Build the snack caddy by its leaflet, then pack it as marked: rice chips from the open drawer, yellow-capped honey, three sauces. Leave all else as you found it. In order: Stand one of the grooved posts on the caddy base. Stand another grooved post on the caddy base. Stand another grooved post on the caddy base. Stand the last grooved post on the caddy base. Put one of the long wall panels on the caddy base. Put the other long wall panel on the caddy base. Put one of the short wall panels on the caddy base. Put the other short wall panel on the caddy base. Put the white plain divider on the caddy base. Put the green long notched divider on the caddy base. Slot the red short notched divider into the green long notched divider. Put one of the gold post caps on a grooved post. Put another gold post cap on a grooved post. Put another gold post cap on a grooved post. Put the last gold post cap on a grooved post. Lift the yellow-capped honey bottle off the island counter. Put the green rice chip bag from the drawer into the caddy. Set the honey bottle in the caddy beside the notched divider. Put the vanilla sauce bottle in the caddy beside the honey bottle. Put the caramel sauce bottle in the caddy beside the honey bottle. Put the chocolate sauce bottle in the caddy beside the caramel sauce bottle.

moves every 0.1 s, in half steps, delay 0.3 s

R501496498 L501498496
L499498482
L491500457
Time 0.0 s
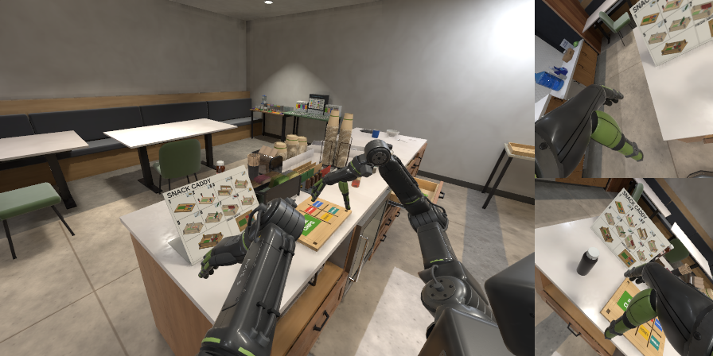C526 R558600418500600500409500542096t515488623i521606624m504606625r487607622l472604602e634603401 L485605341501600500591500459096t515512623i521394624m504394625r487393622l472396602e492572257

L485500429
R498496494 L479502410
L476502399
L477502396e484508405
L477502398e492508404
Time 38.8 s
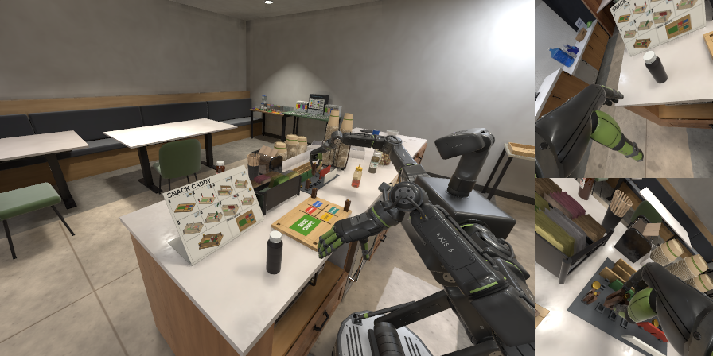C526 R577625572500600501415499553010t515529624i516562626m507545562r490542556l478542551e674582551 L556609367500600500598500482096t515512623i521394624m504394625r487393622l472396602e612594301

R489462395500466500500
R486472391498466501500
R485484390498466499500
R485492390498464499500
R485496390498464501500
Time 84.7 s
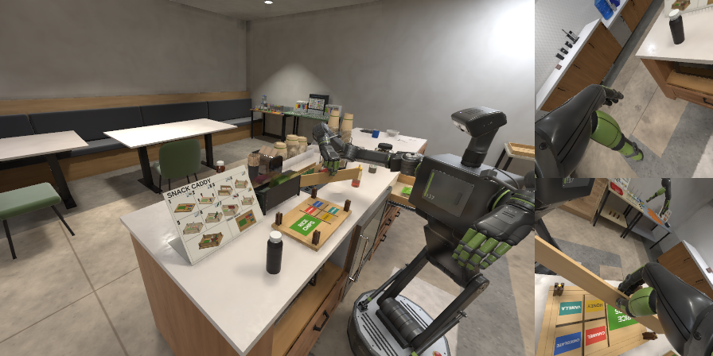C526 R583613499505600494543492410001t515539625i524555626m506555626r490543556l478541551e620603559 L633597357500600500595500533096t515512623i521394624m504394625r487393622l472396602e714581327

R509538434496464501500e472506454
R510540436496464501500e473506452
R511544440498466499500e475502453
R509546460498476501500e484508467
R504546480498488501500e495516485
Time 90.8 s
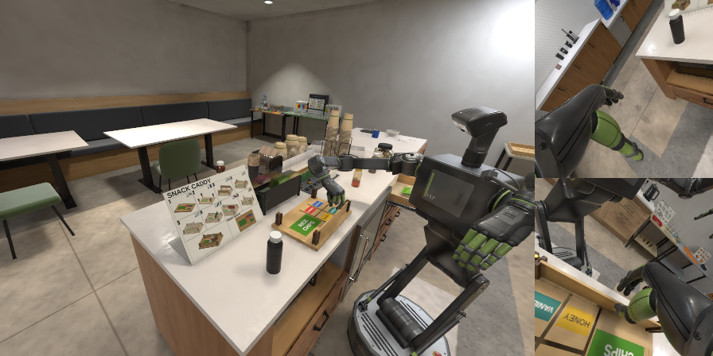C526 R585638482506600495570492429021t515529624i524565626m506565625r490541563l478540556e615609551 L633597357500600500595500533096t515512623i521394624m504394625r487393622l472396602e714581327

R496488564502536501500r500499501
R496488564502536499500
R496490562502538499500r500499501
R496490562502538501500
R498490563501536502500
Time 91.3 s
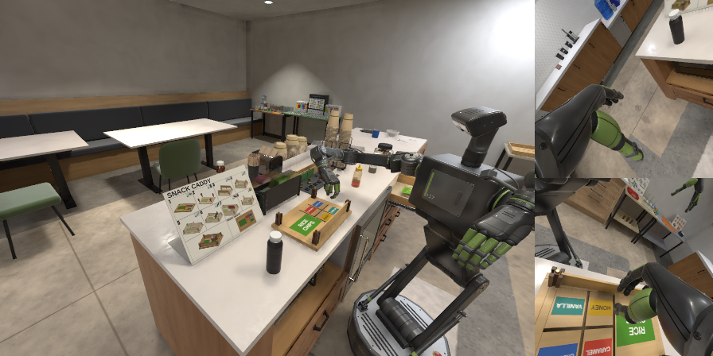C526 R584636500504600495541494409021t515529624i524565626m506565625r490541565l478539559e628605567 L633597357500600500595500533096t515512623i521394624m504394625r487393622l472396602e714581327

R498492563501536502500
R498494563501538502500
R496496562500538500500
R496498562500536500500
R496498564501536502500
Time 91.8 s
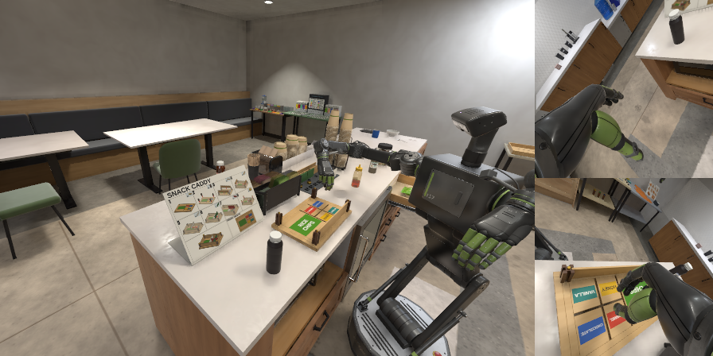C526 R582634519501600496503495400021t515529624i524565626m506565625r490540566l478539559e643598578 L633597357500600500595500533096t515512623i521394624m504394625r487393622l472396602e714581327

R498498563501538502500
R498498563501538502500
R498496561499536502500
R498496561499536502500e543478510
R498498561501536502500
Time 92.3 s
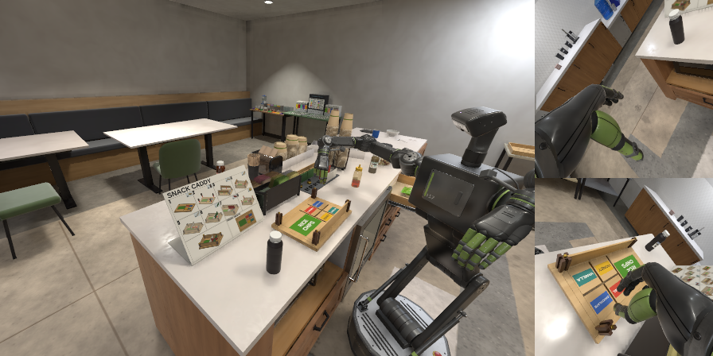C526 R580634537499600496468495406021t515529624i524565626m506565625r490540566l478539559e657589584 L633597357500600500595500533096t515512623i521394624m504394625r487393622l472396602e713581327

R496498562501538502500
R498498563500538500500
R498496563501536502500
R498498561501536502500
R498498561501538502500
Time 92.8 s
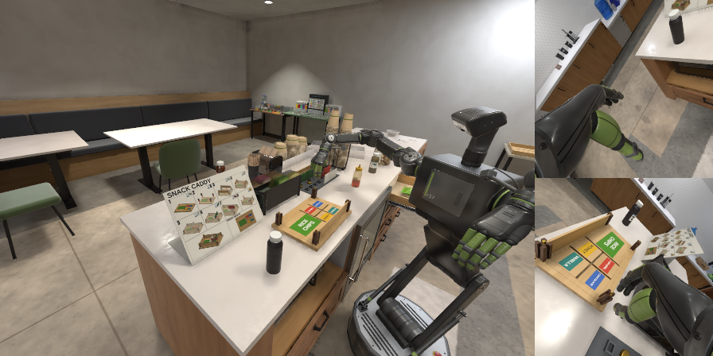C526 R579634552496600496440494420021t515529624i524565626m506565625r490540566l478539559e668583586 L633597357500600500595500533096t515512623i521394624m504394625r487393622l472396602e713581327

R496498562501538502500
R496496562501536502500
R498498561501536502500
R497498559501538502500
R496496562499538502500
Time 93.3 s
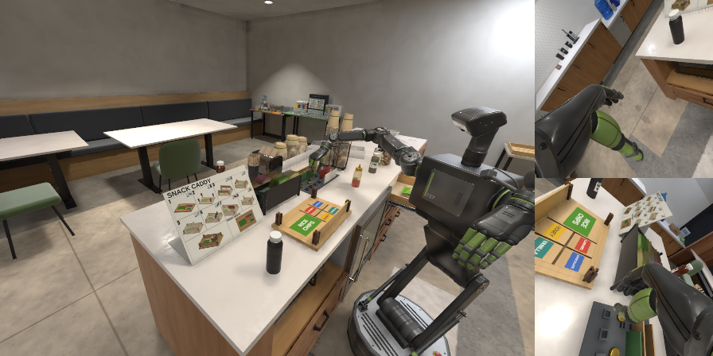C526 R577633570494600498416493446021t515529624i524565626m506565625r490540566l478539559e674578586 L633596357500600500595500533096t515512623i521394624m504394625r487393622l472396602e713581327

R496496562499536502500
R498498561500536500500
R497498559500538500500
R495498560501538502500
R495498560501536502500
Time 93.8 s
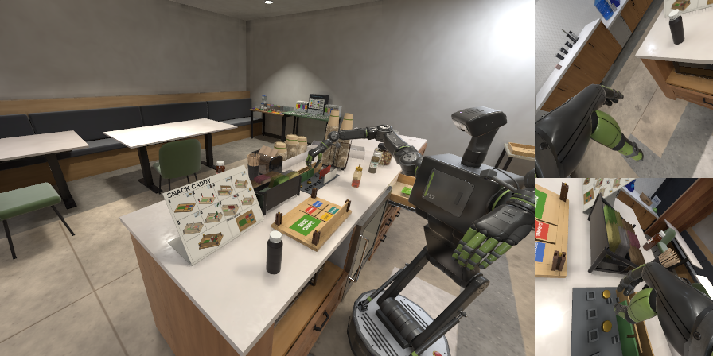C526 R576633589492600499402492482021t515529624i524565626m506565625r490540566l478539559e676574585 L633596357500600500595500533096t515512623i521394624m504394625r487393622l472396602e713581327

R495496560501536502500e483474491
R495496560502538501500e480474489
R498496561502538501500e479480492
R496496562501538502500e477486492
R495496560501538502500e472486492
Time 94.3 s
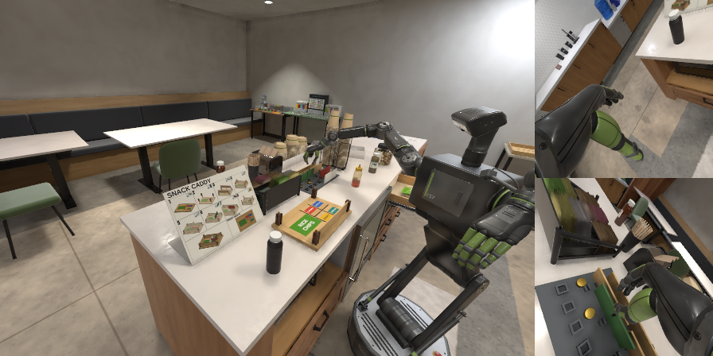C526 R574634606491600502402491517021t515529624i524565626m506565625r490540566l478539559e673569583 L633596357500600500595500533096t515512623i521394624m504394625r487393622l472396602e713581327

R495498560501536502500e468490491
R496498562501536502500
R497502557501536502500
R497524547501530502500
R498548534500522500500
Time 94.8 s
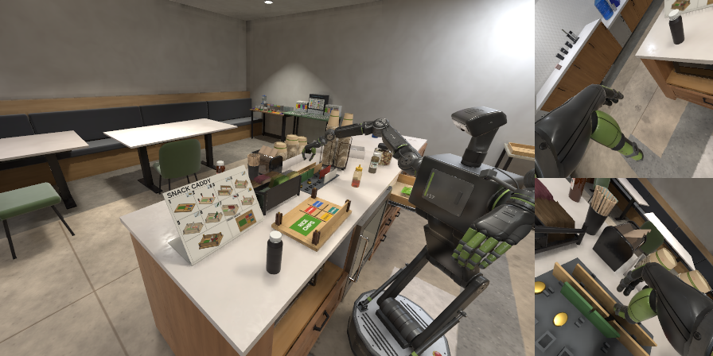C526 R573634624491599505414490550021t515529624i524565626m506565625r490540566l478539559e665566581 L633597357500600500595500533096t515512623i521394624m504394625r487393622l472396602e714581327

R499556517
R501548504
R504534499502500501500
R503520497
hold
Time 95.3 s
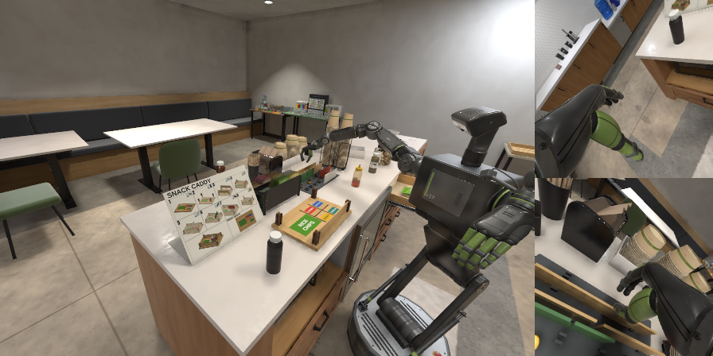C526 R572644632492600506424490564021t515529624i524565626m506565625r490540566l478539559e658572581 L633596357500600500595500533096t515512623i521394624m504394625r487393622l472396602e714581327

R501500498
R502498499
hold
hold
hold
hold
